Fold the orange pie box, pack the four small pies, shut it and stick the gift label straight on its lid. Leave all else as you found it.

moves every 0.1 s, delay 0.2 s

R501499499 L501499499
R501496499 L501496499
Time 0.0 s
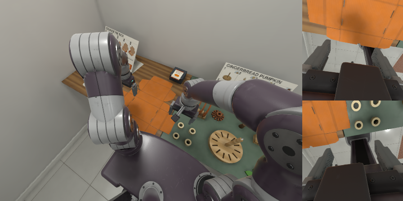C558 R537636310500600500587500450094e550536257 L464642355500600499587499450094e471541302

R500490499e500491500 L500489499e500491499
R500483499e500482501 L500482499e500482500
R500479499e500479501 L501479499e500479501
R501481499e500480501 L501481498e500480501
R501487499e500486501 L500487498e500486501
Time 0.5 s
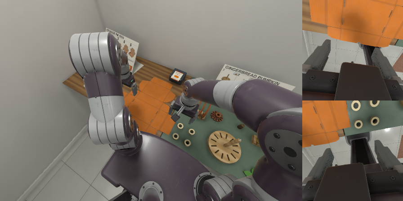C558 R537635310500600500587500450094e550537257 L464642355500600499587499450094e471542302

L500495499
hold
hold
hold
hold
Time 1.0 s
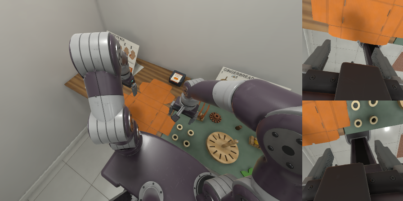C558 R537636310500600500587500450094e550536257 L464642355500600499587499450094e471541302

B499503500
B497511500
B494520500
B491528500
B488536501
B486544501
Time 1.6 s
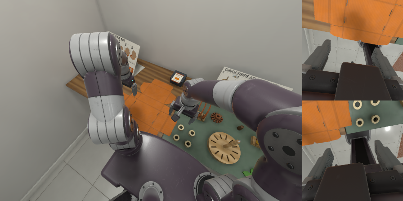C558 R536636310500600500587500450094e548536257 L464642355500600499587500450094e469541303

B485549500
B483554500
B482558501
B480563501
B480564501
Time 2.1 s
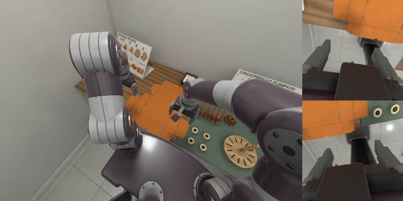C558 R537635310500600500587500450094e549536257 L464642355500600499587499450094e471541302

B480564500
B480563500
B481562501
B482559501
B483553500
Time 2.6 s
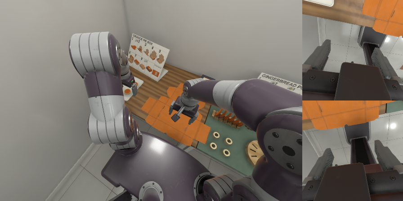C558 R537635310500600500587500450094e550536257 L465642355501600499587499450094e472541302

B485548500
B487542501
B489534501
B492526500
B495517500
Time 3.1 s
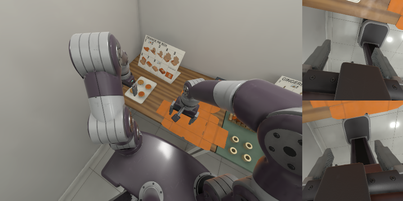C558 R538635310500600500587500450094e551536256 L465642355501600499587499450094e472541302

B497509500
hold
hold
hold
hold
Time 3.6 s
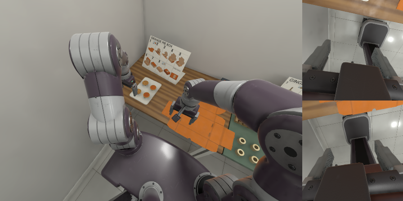C558 R538635310500600500587500450094e551536256 L465642355500600499587499450094e472541302

hold
hold
hold
hold
R513506498500500500460 L512505499500500500460
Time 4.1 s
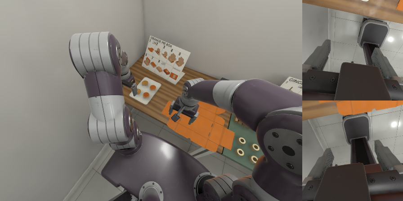C558 R537635310500600500587500450094e550536257 L464642355500600499587499450094e471541302

R527514499500500500460e503502502 L525512499501500500460e506500509
R539521499501500500460e511505508 L537518499501500500460
R549525499501500500460e514505513 L545522500501500499460
R553527498501500499460 L549524499501500499460
R552528498501500498479 L549524499501500499475
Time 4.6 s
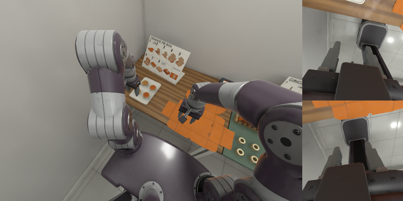C558 R547641310500600500587500450052e553537259 L474647355500600500587500450054e474541306

R551528497 L548523499502500498500
R552528497501500499500 L548523499
R552528498502500498500 L548524499
R551528498 L547524499502501498500
R548528498502500498500 L538522498505501496500
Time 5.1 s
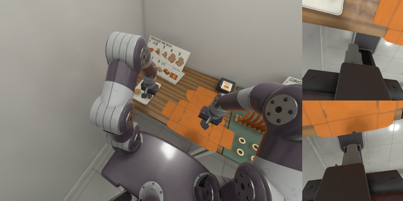C558 R575657310499600501587501450000e565544270 L500661355500600501587501451000e486548315

R541526497504500496500 L526518497508500494500
R525518497510500493500 L514513498512500492500
R510511499514500491500e503502498 L506509499514500491500e497506490
R504507499516500489500 L501506499515500491500
R501507499517500490500 L501506499514500491500
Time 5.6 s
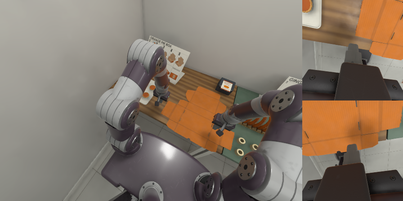C558 R597672309504599509587501450000e578553275 L516673355506599513587501450000e495555318

R501507499516500491500 L503506498513500491500
R501507499514500492500 L501506499513500493500
R500505499512500493500 L499505500512500494500
R499504499511500494500 L499504499510500495500
R498502499507500496500 L499502498506500496500
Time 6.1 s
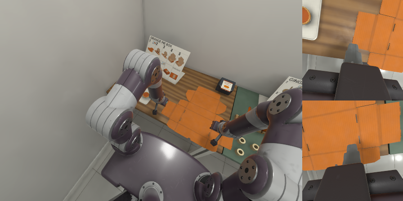C558 R600676310521591537587500450000e580556276 L518676355522590537587500450000e493559313

R499500499503500498500
hold
hold
hold
hold
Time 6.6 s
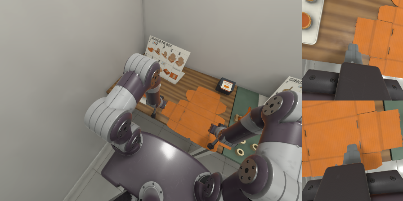C558 R599677309526585546587500450000e580560277 L518678355526585545587500450000e493562313

L499499499501500500500
R499499498 L499499498
hold
hold
R500500500 L501500500499500500500
R504505502500500503500 L508504500498500499500
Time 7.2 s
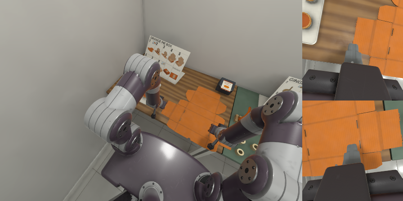C558 R599677309526585546587500450000e580560277 L518678355526585546587500450000e493562312

R510512505500499507500 L517510499496501498500
R516520508500499510500 L526516499493501496500
R520525511500500513500 L534520499491501495500
R522526511500500514500 L536521499491502495500
R522525510500499513500 L536520498491502495500
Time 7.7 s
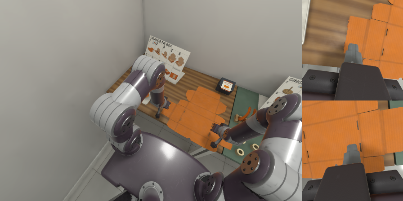C558 R605685313516587546587510451000e588564279 L527683355530587539586492450000e497566316

R521525510501499513500 L536521498491502494500
R520526509500499513500 L535521498491502494500
R516529507500500511500 L535520498490502494500
R510530504500500507500 L534521499491502494500
R504521502 L527526499493501495500
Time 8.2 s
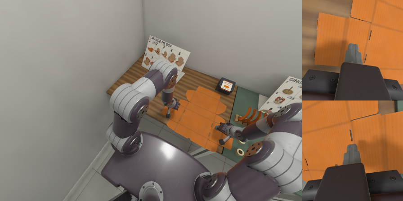C558 R617700318494589545582531452000e607580281 L547696355539589523583476450000e509577325

R500511500 L519528498494501496500
R498504500 L509521499
R498501499500500500500 L501512500
R498501499 L499505500
hold
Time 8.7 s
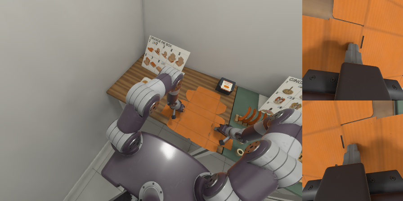C558 R620708319490588546581534452000e612590282 L558709355545589512581466452000e518590332

hold
R498502500 L499502500
R497502500 L499503500
R493502501 L494503501
R487502502 L488502503
R480502504 L481503504
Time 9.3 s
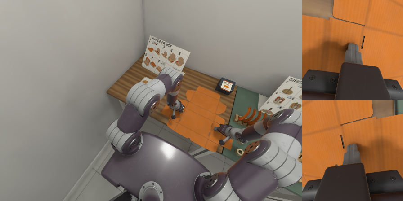C558 R620708320490588546581534452000e613590283 L558709356545588513580466451000e519592333

R476502506 L476503505
R473502507 L474503505
R473502506 L474503506500499501500
R474502505 L475503506
R474503506 L475504505
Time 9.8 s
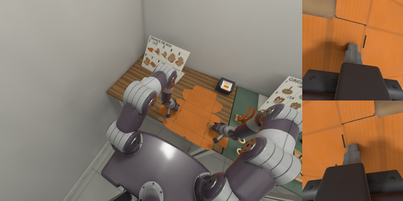C558 R610708323490588546581534452000e607590287 L548709358546588513580465452000e512591337

R474502506 L475503505
R474502506500499500500 L475503505
R474502506 L475504505
R475502506 L475503505
R478503505500499501500 L479503504499499501500
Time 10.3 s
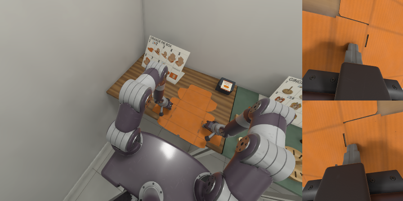C558 R598708326490588546581533452000e599589292 L536709362546588513581466452000e504590341

R483503503 L484503503
R489502501 L490503501
hold
R496502499
hold
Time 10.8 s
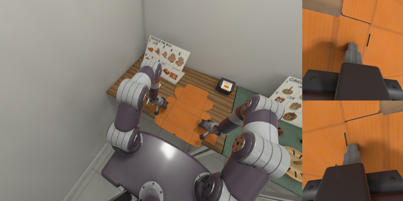C558 R591708328490588546581534453000e593589295 L529709363545588513581465453000e498590344

hold
R496502498 L497503497 B501502499
R496502496 L496503494500499500500 B504504496
R496502494500499500500 L495503491 B506506494
R496502493500498500500 L496503490500499501500 B508508493
R497502493499498501500 L496503489500498501500 B508508493
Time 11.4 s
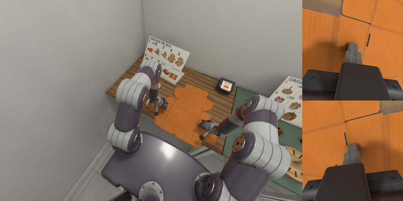C558 R591708327489588546581534453000e593589295 L529709362546588514581465453000e498590343

R497502494 L496503491 B506507494
R497502496500499500500 L497503494 B504504496
hold
hold
R501498499 L501498500500500500500
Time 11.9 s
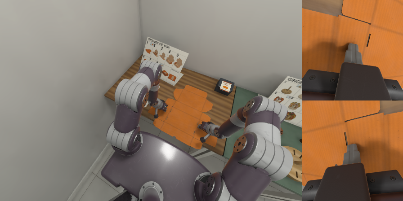C558 R591708324488588545583534455000e595589294 L528709358545588515582466455000e498589341

R505490498500501500500 L505489500500501500500
R506482495500502500500 L509479503501503500540
R491481487497501502500 L509474510503508499540
R473485479495499503500 L507473518506513497540
R462491477494498503500 L503476525508517496540
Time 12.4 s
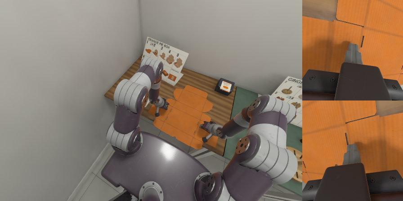C558 R592703322488589545582534453000e595585291 L530703359546588514580466451012e499585339

R457496477493497504500 L501479529510520495540
R457498477493497504500 L500481531510520494500
R458498477493497504500 L501482530510520494500
R458500476492496505500 L503483530509519494500
R459505475491496506500 L505484530505516494500
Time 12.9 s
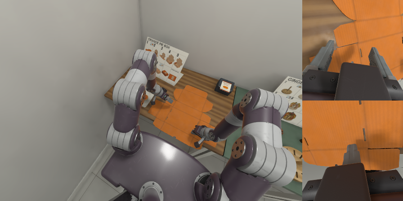C558 R571700310481592533581534452000e584578293 L532691374558581510555471422080e493579344

R462513477489495507500 L510487530495507492500
R467519480488494508500 L514490530484500491500
R480518487492496506500 L516492531479497491500
R494513496 L517493529479496492500
R500510498 L515493524483496493500
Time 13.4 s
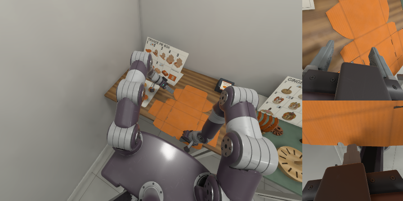C558 R551706299469594513581534453000e572583301 L538684392570571493536456418080e488586353

R501509499 L511494517488497494500
R500508499 L506496508494498496500
R500506499 L503498501498499498500
R500504499
hold
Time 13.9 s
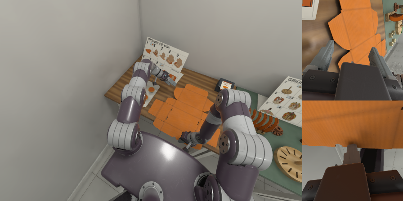C558 R550711299468594513581535453000e572589303 L543682402577561480535434433080e488605358

hold
L500499499
hold
R500501499
R501502499
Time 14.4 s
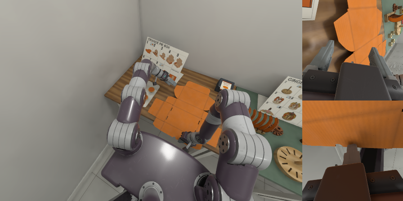C558 R550712299468594513581535453000e572590303 L543682402577561480534434433080e488606359

R501503500
R501503500
R501503500
hold
hold
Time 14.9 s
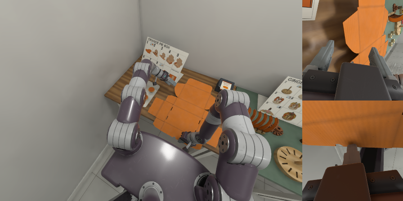C558 R551713299467594513581535453000e572591303 L543682402577561480534434433080e488606359

hold
L508501495
L515504492
L522509491
L526514491
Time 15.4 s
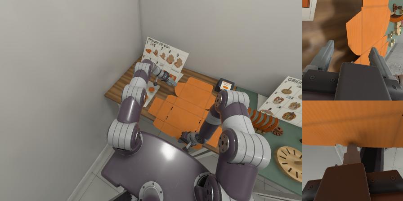C558 R551713299467594513581535453000e572591303 L546682401577561480534434433080e489606358

L522514492
L516511494
L508505497
hold
L500499498
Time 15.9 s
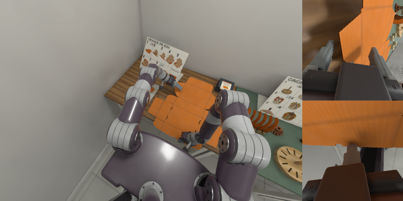C558 R551713299467594513581535453000e572591303 L556689398577561480534434433080e495611357

L500499498500500500460
L501499499500500500460
L501499499500500500460
L500499498500500500460
L500499498
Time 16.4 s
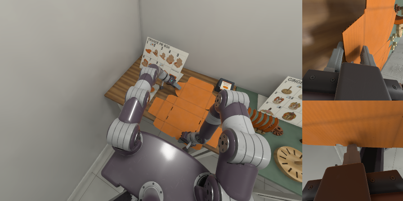C558 R551713299467594512581535453000e572591303 L556689398577561480535434433040e496612357

hold
R500500499 L499498500
R500497498 L499498498
R500494497 L500496495
R499490497 L500495492
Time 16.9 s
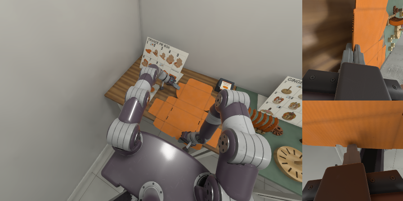C558 R551712300467594513581535453000e572590303 L557689397578559481535432436005e496612357

R499488497 L499495490
R500486498 L499495491
R509482501502501499500 L499496493
R526474508507502498500 L500498496
R539476510509503497500
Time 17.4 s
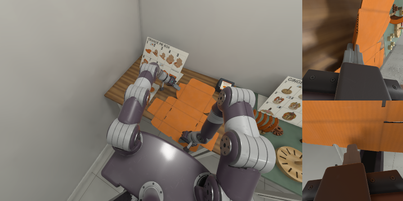C558 R551706299468594513581534453000e571585301 L556687394578560480535433434002e496606356

R547487506509504496500
R551497502509504496500
R552502500509504495500
R553504499508504495500
R552505499508504496500
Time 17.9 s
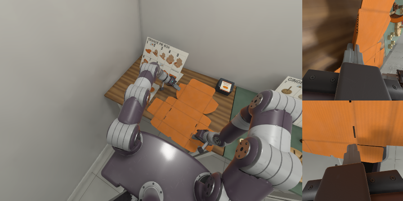C558 R575698302475592530580537454000e589576290 L556687393577560480535433434001e496605356

R553505499508504495500
R553506499509504495500
R542511499507503496500
R523518499503502497500
R510519500
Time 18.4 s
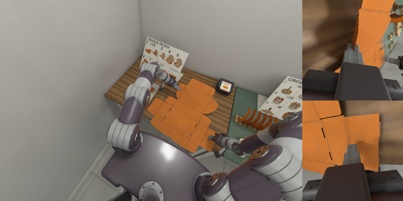C558 R603701301484587546580538454000e610581275 L556687393577561480535434434001e496605356

R503512500
R500505499
R500504499
R500504499
hold
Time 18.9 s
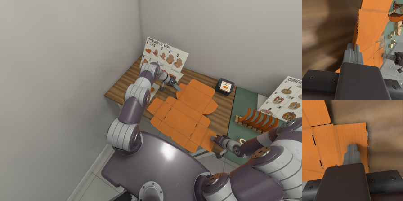C558 R608708301486587547580538454000e615588273 L557687393577561479534434434001e497606356

hold
hold
R503501501 L499498501
R506502504 L498498501
R509502508 L497497500502498499500
R512501511500499500500 L496497500
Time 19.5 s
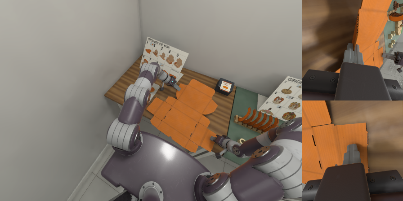C558 R608708302486587547580538454000e615589274 L557687393576561479534434434001e497606356

R513502513 L497497499
R513503514 L497498499
R511502512501499499500 L497498498500500500500
R509503510 L497499498
R505501505
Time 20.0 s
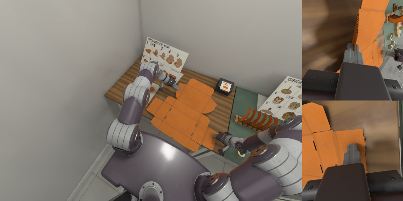C558 R613708307485587546580538454000e616589276 L555686393578560481535434434001e495603357

R503501503
hold
hold
hold
R499503499
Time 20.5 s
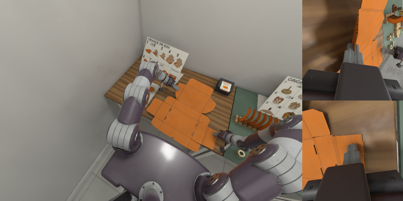C558 R616708309485587547581538455000e616590276 L554686393578560481536433435002e495603356

R498504498 L499498498502501500500
L497495494505502498500
L495491490507504495500
L491488485510506493500
L489486481513507491500
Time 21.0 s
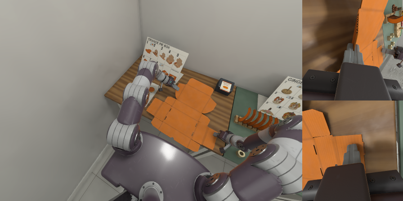C558 R616708309486587547581538455000e616590276 L554685392579559483535435433001e494601356

L489487480514508490500
L490489481513509490500
L490490481513508490500
L489492481513508489500
R499503499 L490493482512509489500
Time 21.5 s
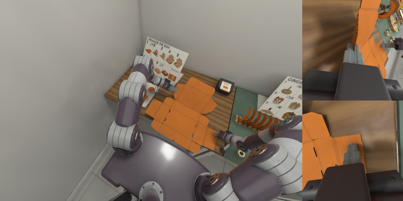C558 R616708309486587547581538455000e616590276 L548678384588547489518447417002e489593354

L491495483511510489500
L491496484511511488500
L490497484510511488500
L491498484510511489500
L492498484511511490500
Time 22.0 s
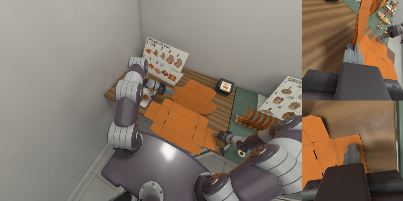C558 R616708308486587547581538455000e616590276 L542675376594530485496467406001e483595355

L492499484511512490500
L492500484511512490500
L493500484511512491500
L493500485510512491500
L494501485511513491500
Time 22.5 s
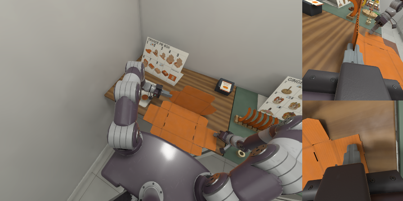C558 R616708308486587547581537455000e616590276 L537675369594518472473491404001e479602356

L494501485512513492500
L494502484512513493500
L495502484511513493500
L495503484511513494500
L495504484512513496500
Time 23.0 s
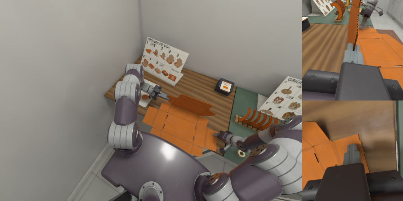C558 R616708308486587547581537455000e616590276 L532675362589515456454519413001e478606356

L496505483512514496500
L496506484512514497500
L496508483513513497500
L495509482514512496500
L494510481514511496500
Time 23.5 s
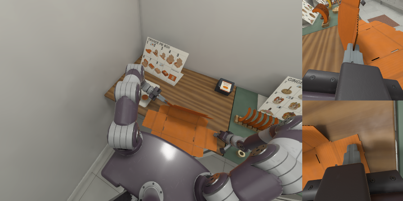C558 R616708308486587547581537455000e616590276 L528678356579521442439542432001e479605356

L494512482513511496500
L495512484510508496500
L496512487508506496500
L496511489507505496500
L495511489506505497500
